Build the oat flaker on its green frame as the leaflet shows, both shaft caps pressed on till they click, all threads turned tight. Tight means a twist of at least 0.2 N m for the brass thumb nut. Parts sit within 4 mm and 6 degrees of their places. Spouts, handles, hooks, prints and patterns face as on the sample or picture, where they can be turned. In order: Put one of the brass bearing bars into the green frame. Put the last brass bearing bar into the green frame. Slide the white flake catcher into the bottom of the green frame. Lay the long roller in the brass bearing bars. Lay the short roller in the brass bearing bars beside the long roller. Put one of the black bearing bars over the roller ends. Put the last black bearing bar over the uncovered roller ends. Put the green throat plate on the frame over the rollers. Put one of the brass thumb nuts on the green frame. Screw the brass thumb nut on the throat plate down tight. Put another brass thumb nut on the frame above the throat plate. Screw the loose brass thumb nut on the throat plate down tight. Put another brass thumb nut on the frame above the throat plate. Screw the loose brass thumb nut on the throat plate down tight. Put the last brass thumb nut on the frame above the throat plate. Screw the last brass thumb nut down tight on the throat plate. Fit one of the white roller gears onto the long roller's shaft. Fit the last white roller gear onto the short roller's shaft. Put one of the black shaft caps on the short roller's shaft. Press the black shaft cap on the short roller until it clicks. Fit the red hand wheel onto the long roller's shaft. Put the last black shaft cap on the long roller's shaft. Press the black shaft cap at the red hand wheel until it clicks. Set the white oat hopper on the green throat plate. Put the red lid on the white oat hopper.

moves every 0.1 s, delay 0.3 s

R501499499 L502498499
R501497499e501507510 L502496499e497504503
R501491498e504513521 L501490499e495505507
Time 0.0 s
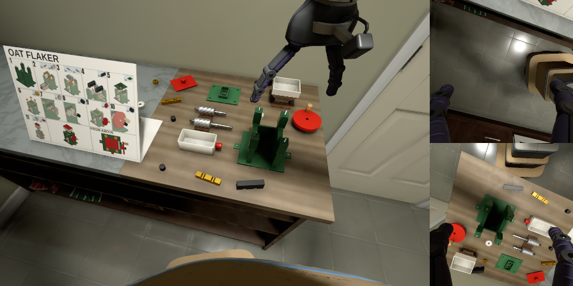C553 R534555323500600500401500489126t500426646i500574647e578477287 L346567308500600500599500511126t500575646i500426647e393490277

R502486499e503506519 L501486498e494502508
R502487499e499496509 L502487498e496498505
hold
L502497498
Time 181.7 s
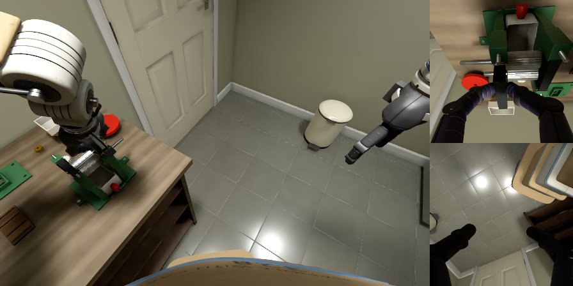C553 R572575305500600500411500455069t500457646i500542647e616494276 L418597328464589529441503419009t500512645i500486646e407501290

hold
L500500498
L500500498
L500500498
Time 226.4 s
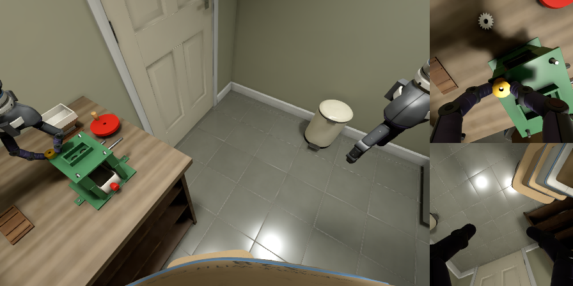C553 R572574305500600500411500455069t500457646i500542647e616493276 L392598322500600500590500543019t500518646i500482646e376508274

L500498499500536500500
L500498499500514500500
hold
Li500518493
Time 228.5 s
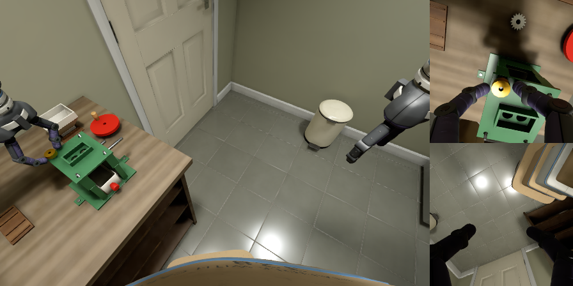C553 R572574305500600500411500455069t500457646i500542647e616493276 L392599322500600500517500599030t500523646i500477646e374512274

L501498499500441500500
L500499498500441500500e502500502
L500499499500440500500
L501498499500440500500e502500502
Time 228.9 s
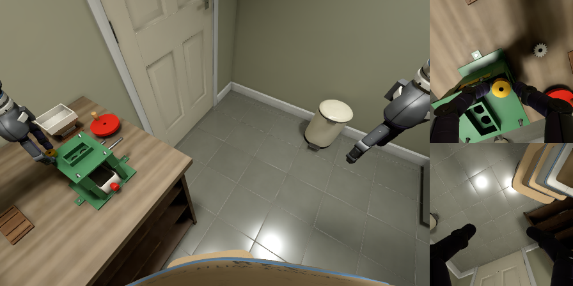C553 R572574305500600500411500455069t500457646i500542647e616494276 L392599322500600500436500577030t500523646i500477646e374512274

L500499499500440500500e503499503
L500498499500441500500
L500499498500440500500e502500502
L500499498500441500500
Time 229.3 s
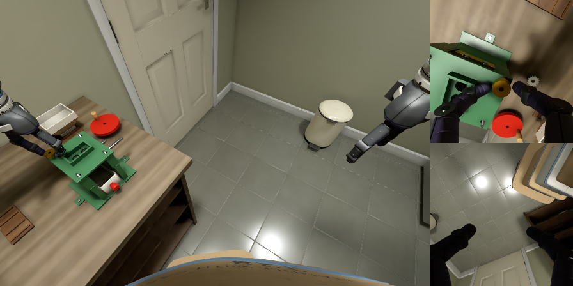C553 R572574305500600500411500455069t500457646i500542647e616493276 L392598322500600500400500503029t500523646i500477646e374512274

L500498499500441500500e501502502
L500499499500441500500e502498502
L500499499500442501500
L501499499500441501500
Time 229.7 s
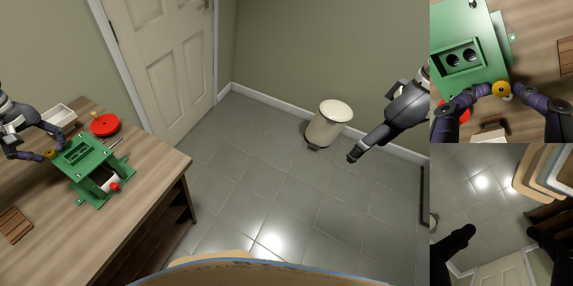C553 R572574305500600500411500455069t500457646i500542647e616493276 L392598322500600500441500419030t500523646i500477646e374512274

L500499498501441500500e501500501
L500499498501445500500
L500498498500464500500
L501499499500486500500
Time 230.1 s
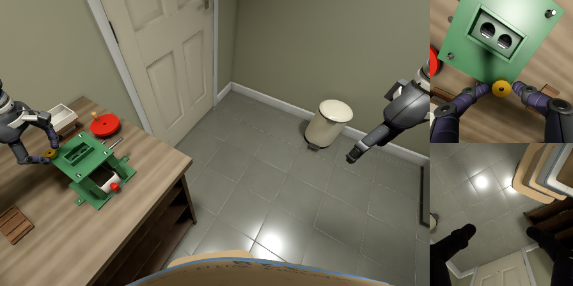C553 R572574305500600500411500455069t500457646i500542647e616494276 L392599322499600499511499401030t500523646i500477646e374513275

hold
hold
L500498498500502500500t500495500i500504500
L500498498500503500500
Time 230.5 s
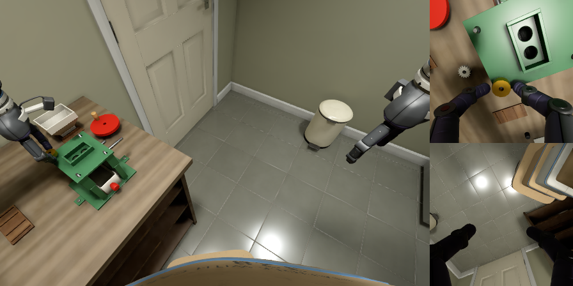C553 R572574305500600500411500455069t500457646i500542647e616494276 L392599322500600500560500420030t500523646i500477646e374513275

L500499498500506500500i500504500
L500499499500511500500t500497499i500504499
L500499499500523500500t500488495i500517494
L500499499500536500500t500480491i500528487e504493501
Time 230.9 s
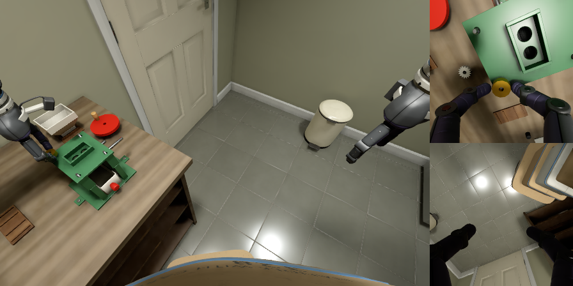C553 R572574305500600500411500455069t500457646i500542647e616494276 L392599322500600500558500418023t500520646i500480646e374513274

L500499499500548500500t500479490i500529486
L500498499500554500500t500480491i500528487
L501498499500557499500i500526488
L501498499500557499500t500481492e505491501
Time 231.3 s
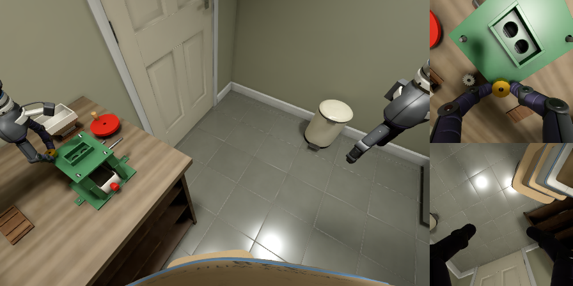C553 R572574305500600500411500455069t500457646i500542647e616493276 L392599322500600500522500402019t500518645i500482646e375511274

L501498499500558500500e504494501
L501498499500560500500
L501498499500558500500
L501498499500558500500i500525489e500503502
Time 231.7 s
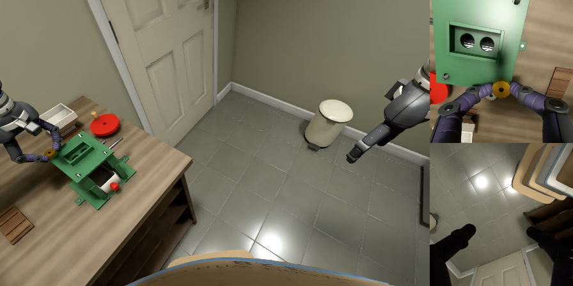C553 R572574305500600500411500455069t500457646i500542647e617493276 L392599322500600500444500417019t500518645i500482646e376508274

L501498499501559500500
L501498499500558500500t500482492i500524489
L501498499500558500500
L501498499500559500500t500483493i500524490e501502502
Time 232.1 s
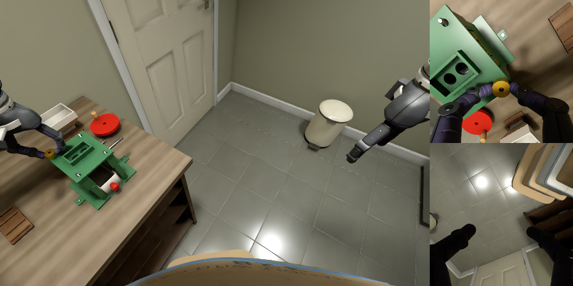C553 R572574305500600500411500455069t500457646i500542647e616493276 L392599322500600500403500477019t500518645i500483646e376508274

L501498499500558500500i500523490
L501498499500558500500
L501498499501558500500e500502501
L501498499501558500500
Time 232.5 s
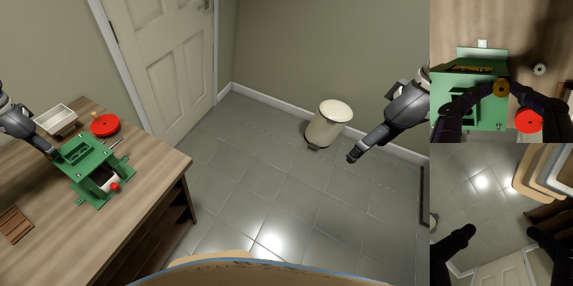C553 R572574305500600500411500455069t500457646i500542647e616493276 L392599322500600500424500565019t500518645i500482646e376508274

L501498499500559500500e500504502
L501498499500559500500
L501498499500558500500
L501498499500559500500t500485494i500522490e502500502
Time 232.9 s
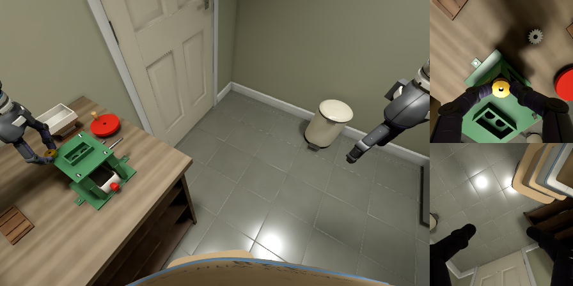C553 R572574305500600500411500455069t500457646i500542647e616493276 L392599322500600500486500599019t500518645i500482646e376508274

L501498499500559500500
L500498499501559500500e500502501
L500498499501558500500i500522491
L500498499500558500500e500502501
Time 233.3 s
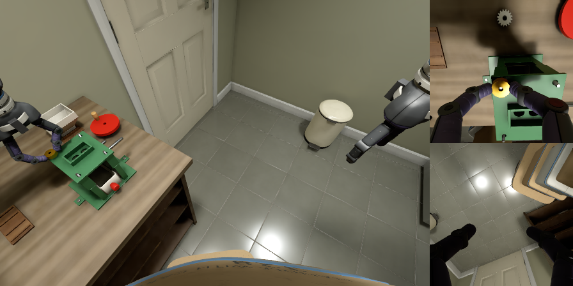C553 R572574305500600500411500455069t500457646i500542647e616493276 L392599322500600500564500576019t500517645i500482646e376508274

L500498499500558500500
L500498499500554500500
L500498499500535500500
Lt500486494i500520491
